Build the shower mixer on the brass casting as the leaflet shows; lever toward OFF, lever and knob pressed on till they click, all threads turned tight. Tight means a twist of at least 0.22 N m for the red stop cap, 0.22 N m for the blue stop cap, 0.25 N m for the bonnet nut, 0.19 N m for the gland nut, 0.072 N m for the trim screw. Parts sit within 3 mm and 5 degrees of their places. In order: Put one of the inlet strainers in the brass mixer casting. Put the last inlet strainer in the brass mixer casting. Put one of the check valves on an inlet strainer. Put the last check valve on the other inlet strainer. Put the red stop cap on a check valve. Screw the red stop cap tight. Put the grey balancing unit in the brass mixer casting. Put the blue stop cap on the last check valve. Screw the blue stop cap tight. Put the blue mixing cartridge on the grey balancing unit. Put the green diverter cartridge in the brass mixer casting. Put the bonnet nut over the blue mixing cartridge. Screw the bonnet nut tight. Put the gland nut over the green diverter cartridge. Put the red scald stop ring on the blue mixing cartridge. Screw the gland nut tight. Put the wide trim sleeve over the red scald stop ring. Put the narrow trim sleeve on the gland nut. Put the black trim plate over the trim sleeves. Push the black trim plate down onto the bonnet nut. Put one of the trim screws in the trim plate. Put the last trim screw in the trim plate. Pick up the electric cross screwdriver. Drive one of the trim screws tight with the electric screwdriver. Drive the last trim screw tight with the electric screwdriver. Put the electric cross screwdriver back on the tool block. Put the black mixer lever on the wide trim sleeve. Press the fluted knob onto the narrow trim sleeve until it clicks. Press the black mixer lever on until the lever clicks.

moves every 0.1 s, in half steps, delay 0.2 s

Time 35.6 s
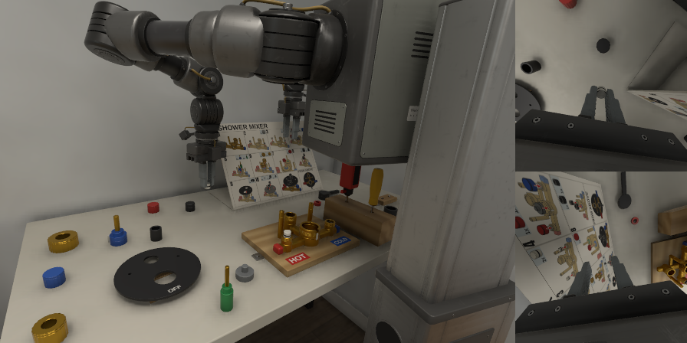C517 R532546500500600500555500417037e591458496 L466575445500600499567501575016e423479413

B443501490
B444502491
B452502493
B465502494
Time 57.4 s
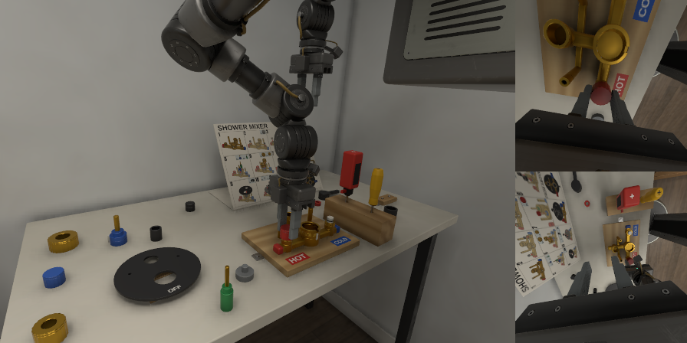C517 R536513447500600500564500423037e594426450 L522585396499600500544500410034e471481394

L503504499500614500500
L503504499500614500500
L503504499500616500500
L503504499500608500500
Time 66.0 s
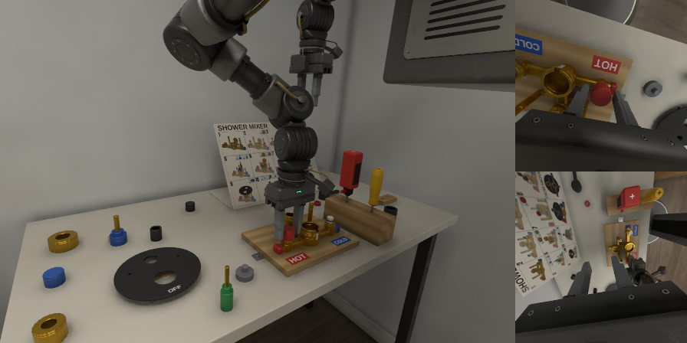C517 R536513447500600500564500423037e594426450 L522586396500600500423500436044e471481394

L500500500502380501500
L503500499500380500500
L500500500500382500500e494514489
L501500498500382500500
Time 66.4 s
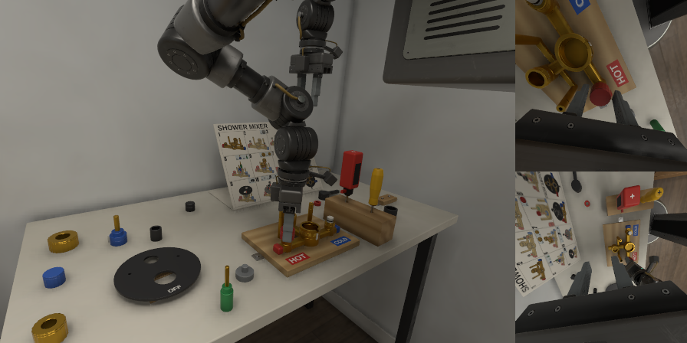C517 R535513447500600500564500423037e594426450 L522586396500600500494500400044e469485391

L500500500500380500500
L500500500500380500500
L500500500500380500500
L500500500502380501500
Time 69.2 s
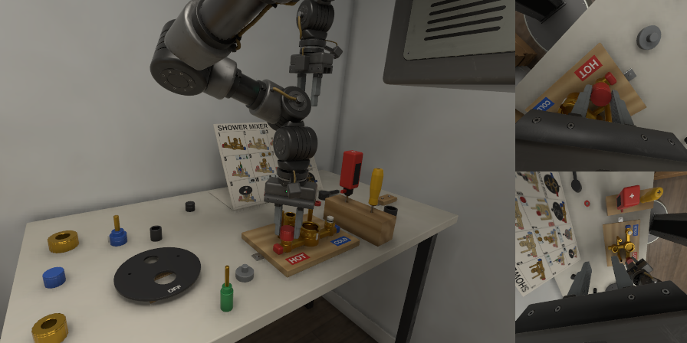C517 R535513447500600500564500423037e594426450 L522586396500600500405500530034e467492385

L502500501500620500500
L502500501500620500500
L503500499500620500500
L503500499500620500500
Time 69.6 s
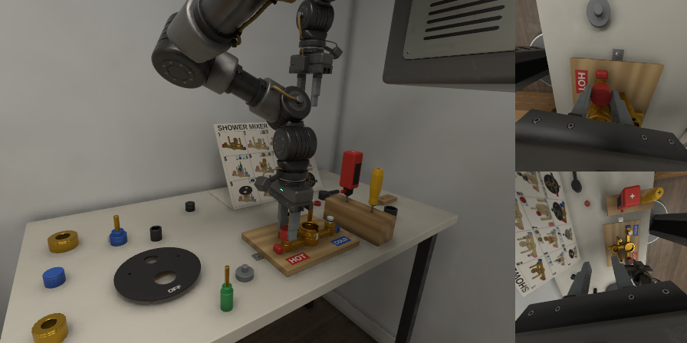C517 R535513447500600500564500423037e594426450 L521586396500600500467500594034e468488388

L503500499500620500500
L503500499500620500500e511484515
L503500499500620500500
L503500499500620500500e513476521
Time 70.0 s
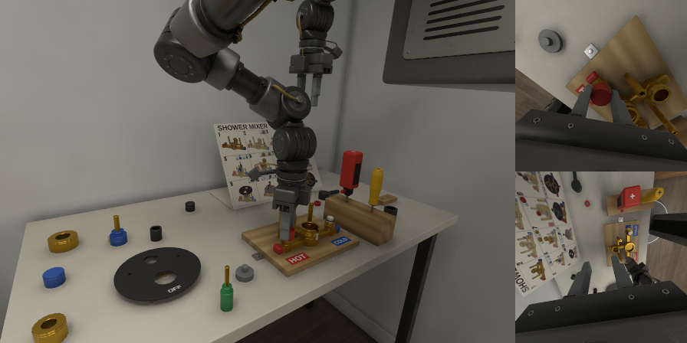C517 R535513447500600500564500423037e594426450 L521586396500600500546500589034e468486389

L501500498500620500500
L502500496500622500500e509490510
L502500496500620500500e501506498
L501500498500620500500e498508495
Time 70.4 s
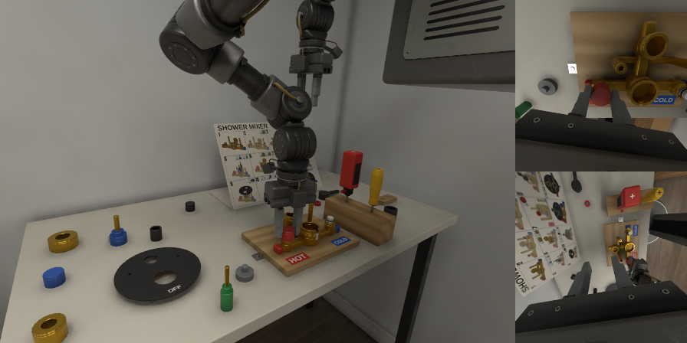C517 R535513447500600500564500423037e594426450 L522586397500600500597500526034e470482393

L501500498500620500500
L499500497500620500500e501502498
L499500497500620500500e499504497
L499500497500618500500
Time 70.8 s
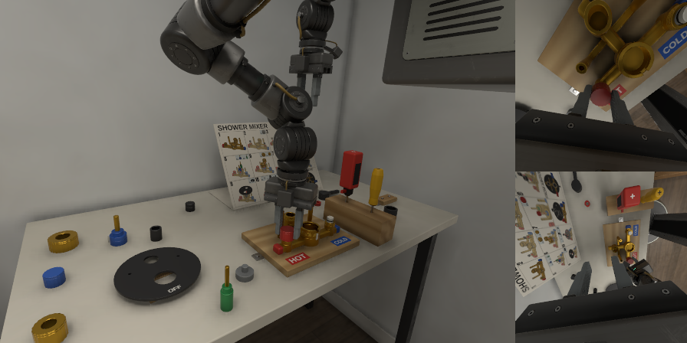C517 R535513447500600500564500423037e594426450 L522586397500600500585500448034e471482393

L499500497502618501500e499504497
L498502499502622501500
L498502499500620500500
L498502499500618500510
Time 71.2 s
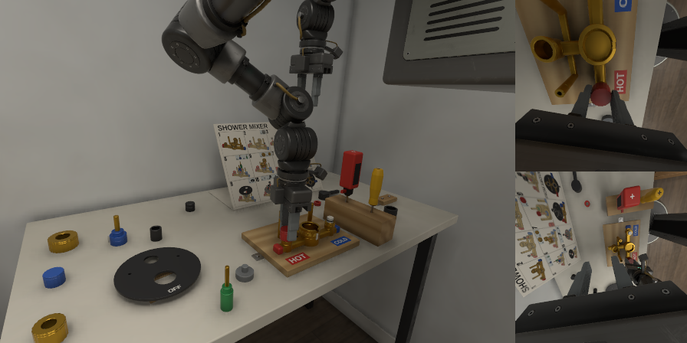C517 R536513447500600500564500423037e594426450 L522586396500600500520500402034e471482393

L498502499500618500500
L500502500500612500500
L499500502500574500500
hold
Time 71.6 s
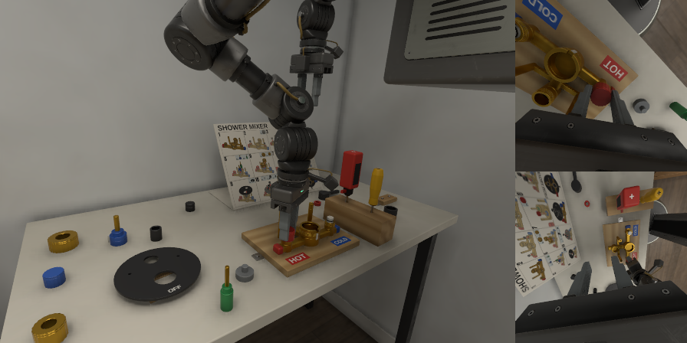C517 R536513447500600500564500423037e594426450 L522586396500600500441500419037e472480395

hold
hold
hold
hold
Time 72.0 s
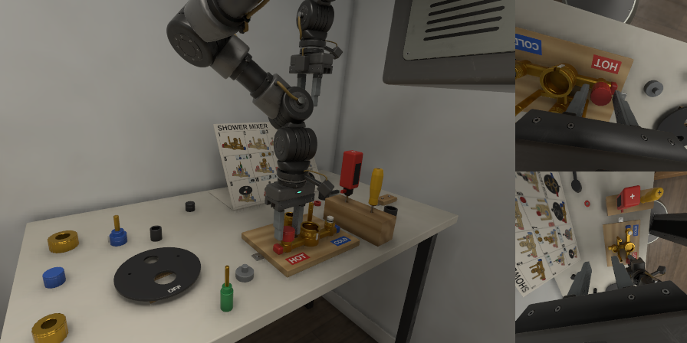C517 R535513447500600500564500423037e594426450 L522586396500600500418500442044e473478396

hold
L500500500500456500500
L501500498500410500500
L501500498500384500500
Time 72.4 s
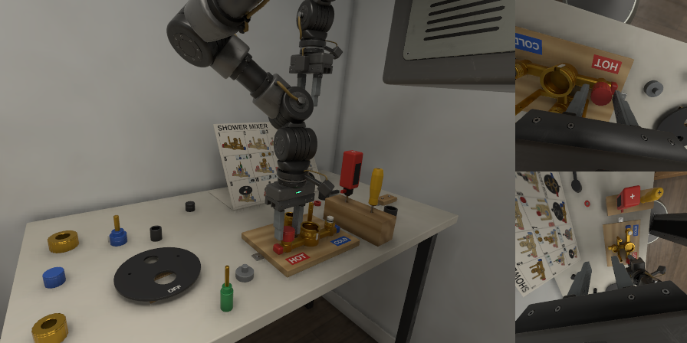C517 R535513447500600500564500423037e594426450 L522586396500600500419500442044e473478396

L500500500502382501500
L500500500502382501500
L500502500500380500500
L500500500500380500500e492514488
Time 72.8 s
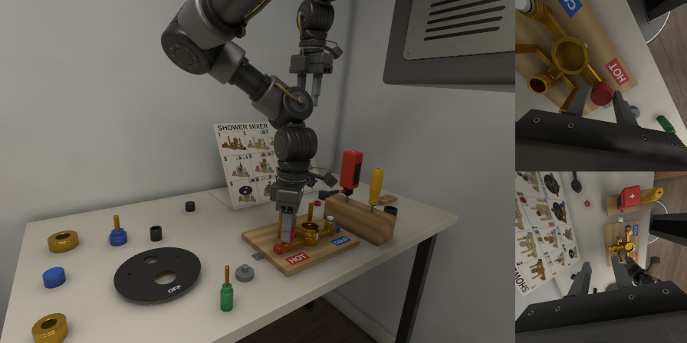C517 R536513447500600500564500423037e594426450 L522586396500600500473500404044e471482393

L500500500500380500500
L500498500500380500500
L501500498500380500500
L501500498500380500500
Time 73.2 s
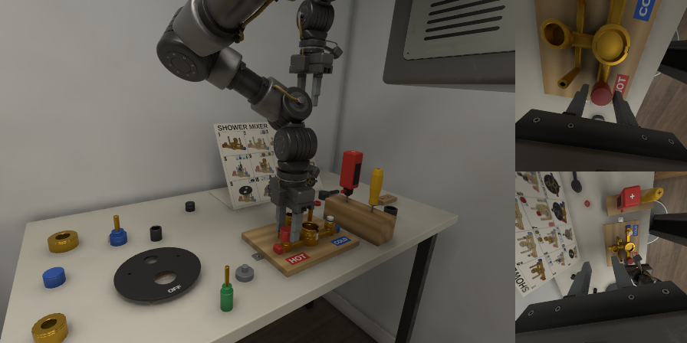C517 R536513447500600500564500423037e594426450 L522586396500600500561500421044e469486390

L500500500500382500500
L500500500500382500500e498512490
L500500500500382500500
L502500501500384500500
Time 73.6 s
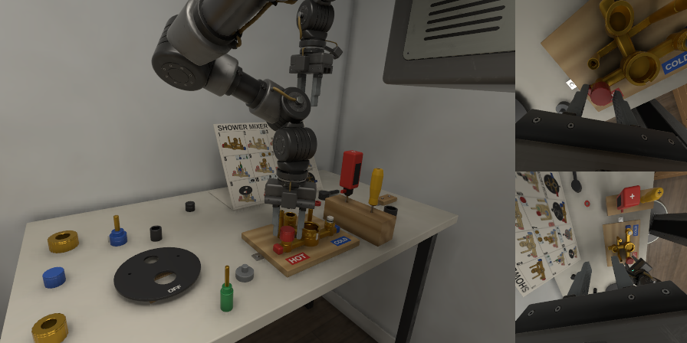C517 R536513447500600500564500423037e594426450 L522586396500600499600500490044e468490387

L502500501500382500500
L500500500499380502500
L501500498499380502500e500512494
L500500500500382500500e502494505
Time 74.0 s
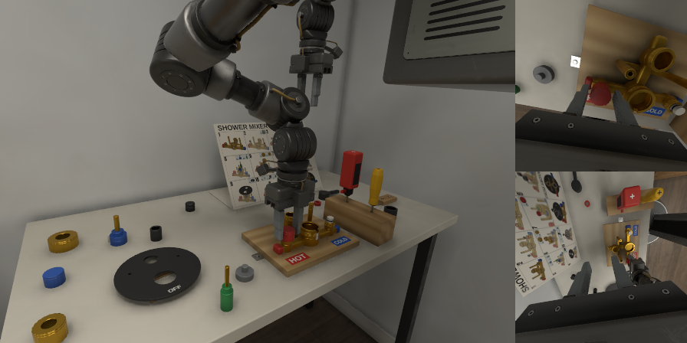C517 R536513447500600500564500423037e594426450 L522586396501600500576500565044e467493384

L500500500500384500500
L500500500500382500500
L501500498500380500500e501496503
L500500500500380500500
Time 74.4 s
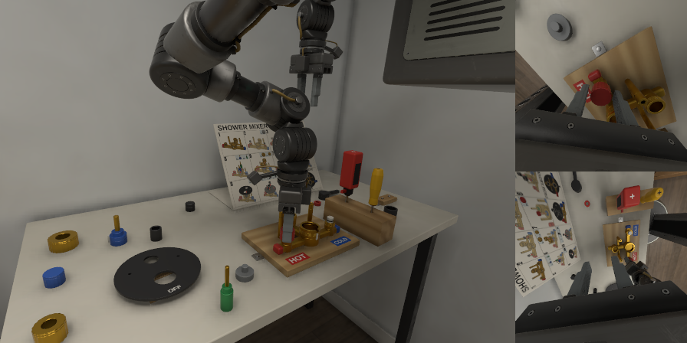C517 R536513447500600500564500423037e594426450 L522586396500600500504500600044e467494384

L500498500500382500500e502500501
L500500500500382500500e500508496
L500500500500382500484e502494505
L500500500500380500500
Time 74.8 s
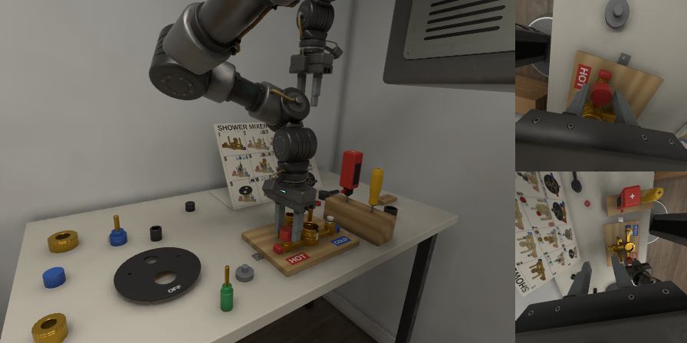C517 R536513447500600500564500423037e594426450 L522586396500600500430500572044e467494383

L500500500500388500500
L500500500500428500500
L500500500500468500500
hold
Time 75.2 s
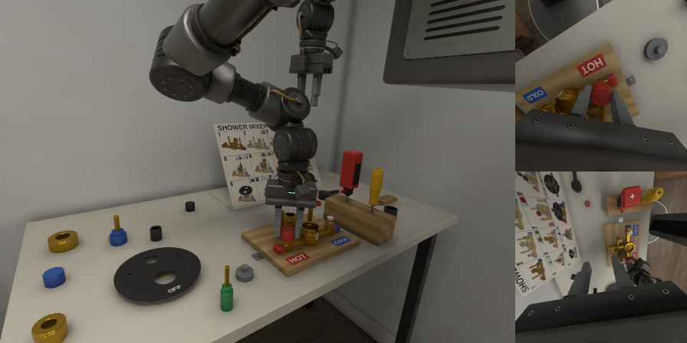C517 R536513447500600500564500423037e594426450 L522586396500600500400500510035e467495383

L500500500500500500492
Le498494504
hold
hold
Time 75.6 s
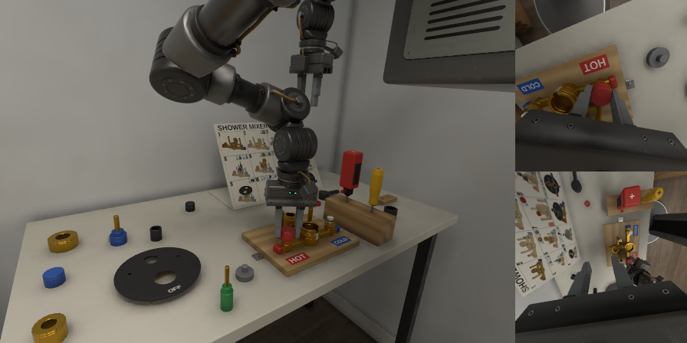C517 R536513447500600500564500423037e594426450 L522586396500600500400500496034e467496382

hold
L500500500500546500500
L501500498500592500500
L501500498500616500500e502482512
